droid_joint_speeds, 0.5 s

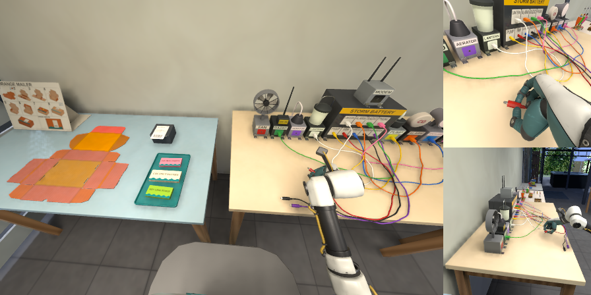R joints 2 23 121 -1 -81 77, 467 -353 43, 40 25 -88, 52 -85 0, 1, tips 16 35 106, 19 56 107, 7 45 62, -10 43 56, -22 42 51. Torso joints 333. Base. Camera 94 2 583, 67 6 -74, 8 -100 -1

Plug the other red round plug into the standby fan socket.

[0.20, -0.16, -0.23, -0.46, -0.28, 0.39, 1.00, 0.000, 0.000, -0.002, 0.000, 0.000, 0.000, 0.000, 0.000, 0.000, 0.000, 0.000, 0.000, 0.000, 0.000, 0.000, 0.000, 0.000, 0.000, 0.000]
